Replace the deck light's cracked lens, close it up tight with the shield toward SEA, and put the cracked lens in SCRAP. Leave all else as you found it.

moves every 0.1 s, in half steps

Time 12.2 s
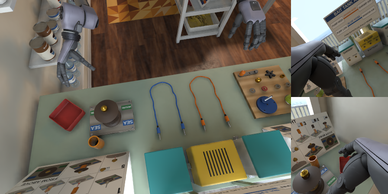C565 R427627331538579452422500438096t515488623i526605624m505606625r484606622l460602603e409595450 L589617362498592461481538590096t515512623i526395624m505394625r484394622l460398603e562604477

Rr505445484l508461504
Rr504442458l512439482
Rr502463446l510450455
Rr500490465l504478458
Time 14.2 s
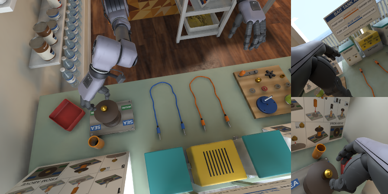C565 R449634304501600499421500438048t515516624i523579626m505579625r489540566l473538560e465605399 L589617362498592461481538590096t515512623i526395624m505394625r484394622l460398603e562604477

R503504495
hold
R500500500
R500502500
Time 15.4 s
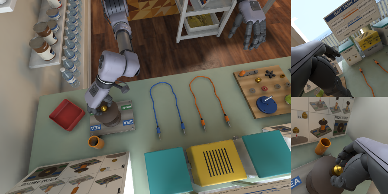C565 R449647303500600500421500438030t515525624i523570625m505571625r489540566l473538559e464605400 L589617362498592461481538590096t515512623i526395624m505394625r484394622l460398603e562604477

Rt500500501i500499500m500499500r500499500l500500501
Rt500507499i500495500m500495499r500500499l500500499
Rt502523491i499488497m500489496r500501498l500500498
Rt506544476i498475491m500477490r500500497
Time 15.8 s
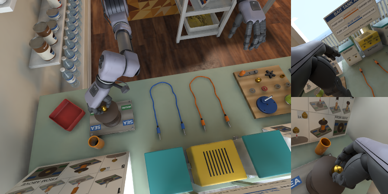C565 R450647303501600500421500438017t515532623i522564624m505565623r489541563l473538557e464605400 L589617362498592461481538590096t515512623i526395624m505394625r484394622l460398603e562604477

Rt507545472i498476489m500478489r500500497l500500498
Rt507545472i498475489m500476489r500500497l500500498
Rt507545472i498475489l500500498
Rr500501497l500500498
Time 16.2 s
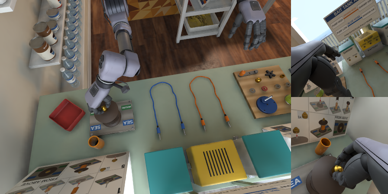C565 R450647303500600500421500438015t515533623i522562624m505564624r489540560l473538555e464605400 L589617362498592461481538590096t515512623i526395624m505394625r484394622l460398603e562604477

Rl500501498
hold
R497500501500494500500r500501498l500501498
R497500501500476500500
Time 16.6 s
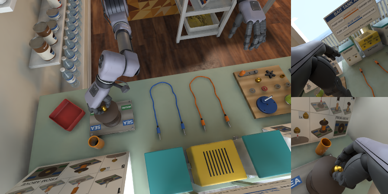C565 R450647303501600500424500435015t515533623i522562624m505564624r488542557l473539553e464605401 L589617362498592461481538590096t515512623i526395624m505394625r484394622l460398603e562604477

R497500501502458501500
R497500501502450501500t507546471r500501499l500501499
R499500502500448500500
R499500502498446499500
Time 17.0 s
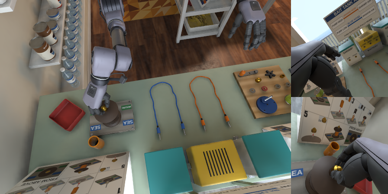C565 R449647303500600500452500412014t521534623i522563624m505562624r488543556l472540551e459607405 L589617362498592461481538590096t515512623i526395624m505394625r484394622l460398603e562604477

R500500500498448499500
R500500500500448500500t499544472i498474488l500501499
R502500501501452498500
R502500501501470498500
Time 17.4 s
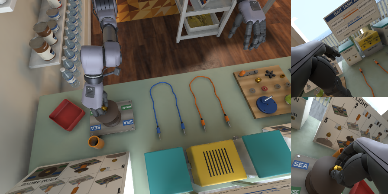C565 R449647303500600500485500401014t520534623i522562624m505562624r488543556l472540551e451608408 L588617362498592461481538590096t515512623i526395624m505394625r484394622l460398603e562604477

R500500500
hold
Rt502545472i498476489m500477487
R497500498500490500500t502542475i498478490m500478488
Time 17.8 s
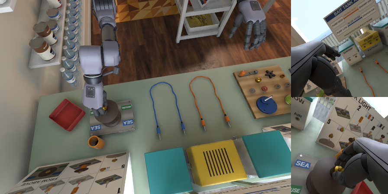C565 R450647304500600500488500401014t514533623i522561624m505564624r488543556l472541551e450608408 L589617362498592461481538590096t515512623i526395624m505394625r484394622l460398603e562604477

R496500500500452500500t502536482i499482493m500481491
R494500498500414500500t503529487i499487495m500484493r500501499
R494500498500396500500t503522492i500492498m500488495
R494500498500390500500t502519493i500494498m500490496
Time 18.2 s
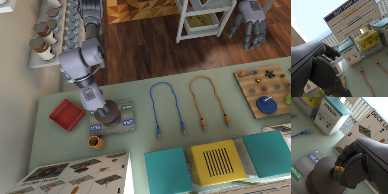C565 R450647304500600500549500413016t513532623i522561624m505564624r488544555l472541551e436606405 L589617362498592461481538590096t515512623i526395624m505394625r484394622l460398603e562604477

R494500498500394500500t501517494i500495498m500491496
R495500497501392498500t501515495i500496499m500492497r500499501
R495500497501392498500t501514496m500493497
R496500495501392498500t500513496i500496499m500493498
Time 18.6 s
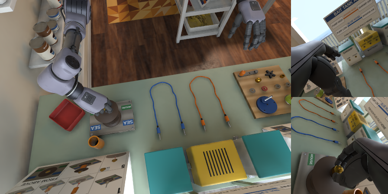C565 R449647304499600500597500474017t515532623i522562625m505564624r488543556l472541551e427598390 L588617362498592461481538590096t515512623i526395624m505394625r484394622l460398603e562604477

R498500496501392498500t499512497i500496499m500494498
R499500494502392501500t499508498i500497499m500496499
R500502496502392501500t500502500i500499500m500499500
R502500497502402501500t500499500i500499500m500500499
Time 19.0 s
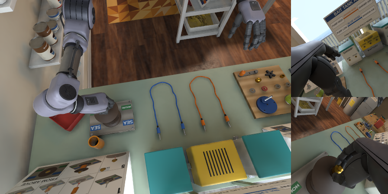C565 R448647303500600499586500551019t515531624i522564625m505565624r488543556l472541551e438586368 L589617362498592460481538590096t515512623i526395624m505394625r484394622l460398603e562604477

R503498499502440501500i500500499m500501500
Rt499499500i500500499
Rt499500499m500502500
Rt499499499i500502500m500503500
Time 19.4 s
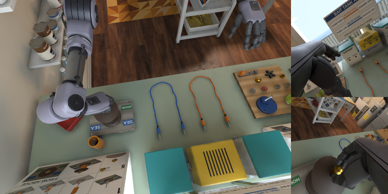C565 R449647304500600500576500565022t515528624i522564624m505566624r488543556l472541551e444580361 L589617362498592461481538590096t515512623i526395624m505394625r484394622l460398603e562604477

Rt499499499m500501500
hold
R500502500500528500500
R500502500500572500500
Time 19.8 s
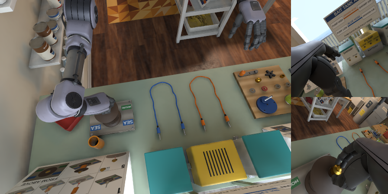C565 R449647303500600500585501552025t514527623i522566624m505567624r488543556l472541551e443582363 L589617362498592460481538590096t515512623i526395624m505394625r484394622l460398603e562604477

R498502503500600500500
R501500503500606500500t500500501i500501500r500500501l500500501
R502500501499610497500r500499502l500499502
R502500501499610497500t500499501i500502501m500501501r500499503l500498503
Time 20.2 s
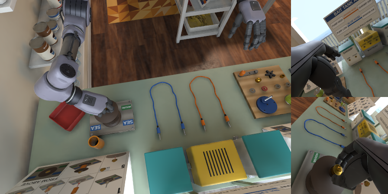C565 R449647303499600501597501476025t514527624i522567625m505567624r488542557l472540552e430595383 L589617362498592461481538590096t515512623i526395624m505394625r484394622l460398603e563604477

R501500503499610497500r500499505l500499504
R502500501498608499500t501498500m500502500r500498506l500499505
R502500501497608501500i500501500m500501500r500499505l500499504
R504500500497608501500r500499504l500499504
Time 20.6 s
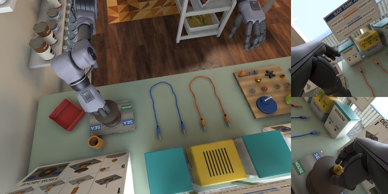C565 R449647304500600501550501413029t515525624i522569625m505569625r489540564l473538557e431604402 L589617362498592461481538590096t515512623i526395624m505394625r484394622l460398603e562604477

R503500499497608501500
R501500498497610501500
R501500498499608502500
R501500498501610503500
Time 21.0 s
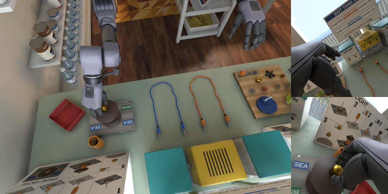C565 R449647303502600501471501404029t515525624i522569625m505569625r489540566l473538559e450608408 L589617362498592461481538590096t515512623i526395624m505394625r484394622l460398603e562604477

R501500498501610503500
R501500498500612504500
R501498498500610504500
R501498498501608503500t500499500
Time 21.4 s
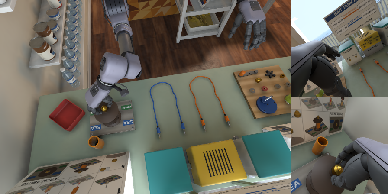C565 R449647303501600500411501455029t515525624i522569625m505569625r489540566l473538559e465604398 L589617362498592461481538590096t515512623i526395624m505394625r484394622l460398603e562604477

R498498499501610503500t500503500i500496500m500497500
R499498497501610503500t500504500i500495500m500496500
R499498497502610501500i500495500m500496500
R498498499502608501500t500503500i500495500m500496500
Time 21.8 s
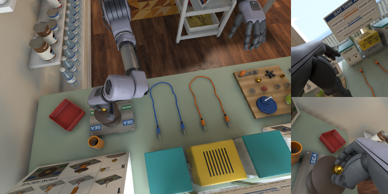C565 R449647303501600499406501535022t515528624i522565625m505566625r489540566l473538559e469594378 L589617362498592461481538590096t515512623i526395624m505394625r484394622l460398603e562604477

R499496502502582501500t500503500i500495500m500501500
R501496503502536501500i500500499m500501500
R501500503503482499500t500501500i500498499m500497499
R502502501503428499500t500506499i500495499m500495499r500500499l500500499
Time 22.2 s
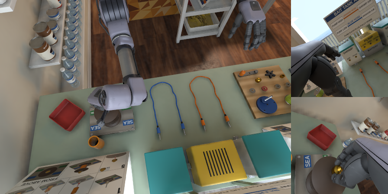C565 R449646303500600500410500544020t515529624i522564625m505565625r489540566l473538559e468588371 L589617362498592460481538590096t515512623i526395624m505394625r484394622l460398603e562604477

R503502502500396500500t501511497i499492498m500493498r500500497l500500497
R503500502500388500500t501513496i499492498m500493498
R501500503500386500500t501513496i499491497m500493497r500500497l500500498
R501500503499386502500t500512496r500500497l500500498
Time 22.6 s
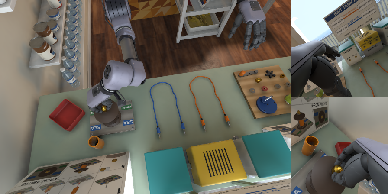C565 R449647303501600501406501465017t516531624i522562625m505563625r489540562l473538556e467601390 L589617362498592461481538590096t515512623i526395624m505394625r484394622l460398603e562604477

R501500503497386501500m500493498l500500498
R501500503498388499500r500500497l500500498
R500500504498386499500
R499500502498388499500r500501497l500501498
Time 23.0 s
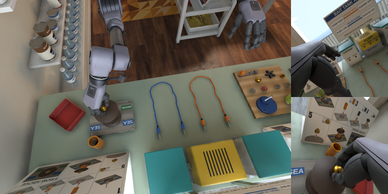C565 R449647303500600501463501407017t516531624i522562625m505563625r489540559l473538554e457607406 L589617362498592461481538590096t515512623i526395624m505394625r484394622l460398603e563604477

R498500503498386499500
R498498503498386499500
R499500502500386500500r500501499l500501498
R497500501501388498500
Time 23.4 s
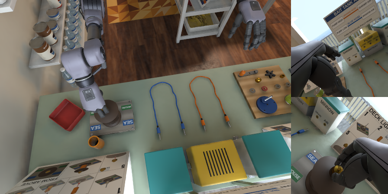C565 R449647304499600500545501411017t516530624i522562625m505563625r488542557l472539552e438606406 L589617362498592461481538590096t515512623i526395624m505394625r484394622l460398603e563604477

R497498501502388497500
R497498501501386498500
R497498501501388498500
R496498500502388497500
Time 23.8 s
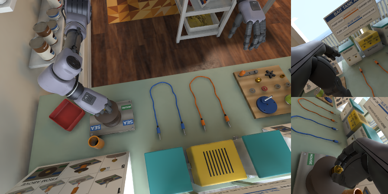C565 R449647304499600500597501474017t516530624i522562625m505563625r488542556l472540551e428598390 L589617362498592460481538590096t515512623i526395624m505394625r484394622l460398603e562604477

R497498498501388498500
R497500498501390498500t499513497m500495498r500501499l500501500
R498500496502388501500t500506499i500497499m500497499r500501500
R498498496502392501500t500499500i500499500m500500501r500499500l500499500
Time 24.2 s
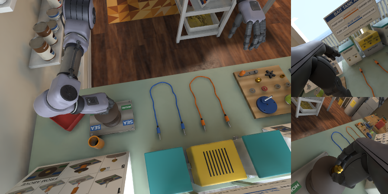C565 R449647303500600499584501554018t516531624i522563625m505564625r488543556l472540551e439586367 L589617362498592461481538590096t515512623i526395624m505394625r484394622l460398603e562604477

R501498498502416501500i500499500m500499500r500499501l500499500
R502496501502458501500i500500499m500500499
Rt499499499i500500499m500501499
Rt500499500i500501500m500503500
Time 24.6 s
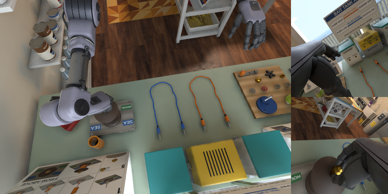C565 R449646304500600500566500575022t516527624i522564625m505564625r488542557l472539551e447576358 L588617362498592461481538590096t515512623i526395624m505394625r484394622l460398603e562604477

Rt500497500i500503500m500504500
hold
R500500500500508500500i500503500m500502500r500500501l500500501
R498502499500544500500t499500500i500503500m500502500r500499504l500499504
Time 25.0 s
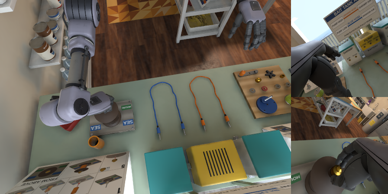C565 R449646303500600500571500570028t516525624i522567625m505568625r488542557l472539552e447577358 L589617362498592461481538590096t515512623i526395624m505394625r484394622l460398603e562604477

R497502501500584500500r500499505l500499504
R498502503500606500500r500499506l500499505
R502500504498610499500r500499505l500499504
R503500502499612497500l500499504
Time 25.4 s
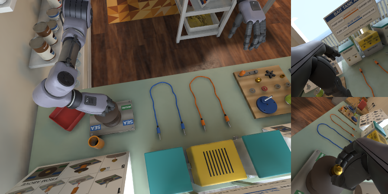C565 R449646304498600500600502501029t515525624i522569625m505569625r489540564l473538558e433592376 L589617362498592461481538590096t515512623i526395624m505394625r484394622l460398603e563604477

R502502501499612497500t500499500r500500502
R502502501499614497500
R502500501497612498500
R502500501497614498500
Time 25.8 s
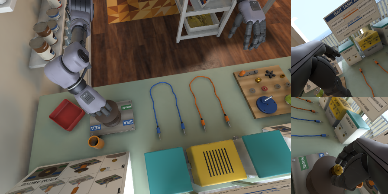C565 R449646304500600501567501426030t515524624i522569625m505569625r489540566l473537559e428602397 L588617362498592461481538590096t515512623i526395624m505394625r484394622l460398603e563604477

R503500499498612499500
R503500499499610502500
R503500499498612503500
R503500499498614503500
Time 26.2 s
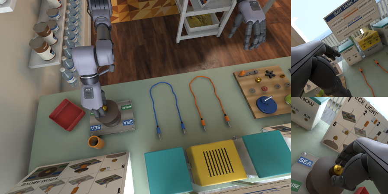C565 R449647304501600501491501400030t515524624i522569625m505569625r489540566l473537559e445608408 L589617362498592461481538590096t515512623i526395624m505394625r484394622l460398603e562604477

R501500498499612502500
R500500496499614502500
R502500497501614503500
R502500497501612503500
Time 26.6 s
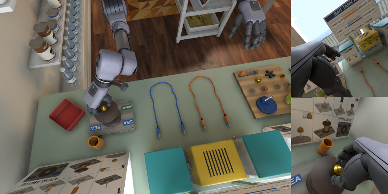C565 R449647303502600500419501441030t515524624i522569625m505569625r489540566l473537559e462606402 L589617362498592461481538590096t515512623i526395624m505394625r484394622l460398603e562604477

R501500498501612503500m500499500
R498498499502610504500t500504500i500497500m500496500
R498498499503612502500
R499498497502612501500i500497500m500495500
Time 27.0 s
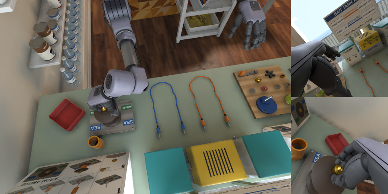C565 R449647303501600499402501519024t515528624i522566625m505566625r489540566l473537559e469597383 L589617362498592460481538590096t515512623i526395624m505394625r484394622l460398603e562604477

R498498499502610501500t500503500i500497500m500495500
R499496502503572502500t500503500i500497500m500501500
R499496502503522502500i500501501m500501500
R502500501502464501500t501503499i500500499m500497499
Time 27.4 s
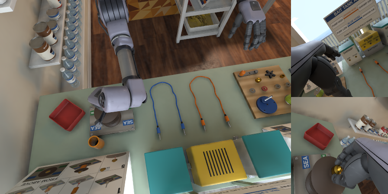C565 R449646303500600500416500554022t515529624i522566626m505566625r489540566l473537559e468586369 L589617362498592460481538590096t515512623i526395624m505394625r484394622l460398603e562604477

R502502501500416500500t501508498i500497499m500494498r500500497l500500498
R502502504501392498500t501507498
R500500500500388500500t500507498m500495498r500500497l500500497
R500500500497388501500t499508498i500496499m500495498r500500497
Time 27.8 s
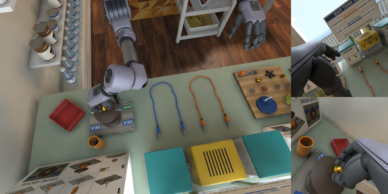C565 R449647303501600501402501478019t516530624i522564625m505564625r489540562l473537557e468599387 L589617362498592461481538590096t515512623i526395624m505394625r484394622l460398603e562604477

R502500501497388501500t499510497i500496499m500494498l500500498
R502500501500390500500t500511497i500495499r500500497l500500498
R500500500500388500500r500501497l500500498
R499500502498386499500m500493498l500501498
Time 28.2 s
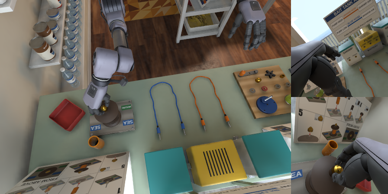C565 R449647303500600501451501413018t515531624i522564625m505564625r488541559l473537554e460607404 L589617362498592461481538590096t515512623i526395624m505394625r484394622l460398603e563604477

R499500502498386499500i500496499r500501498l500501498
R499500502498390499500
R499500502499390497500r500501498l500501498
R499500502499386497500
